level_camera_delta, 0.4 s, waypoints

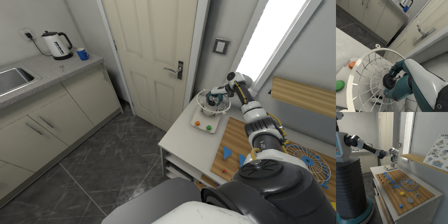R 309 565 597, 1 100 0, -79 1 61, 47, tips 15 16 125, 24 78 125, 6 77 125, -10 40 66, -21 39 59. Base. Head -26 47. Camera 705, 0 74 67, 100 0 0

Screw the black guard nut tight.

R498500500500481500498t500503500i500497500m500497500r500501500l500500500 B500500500
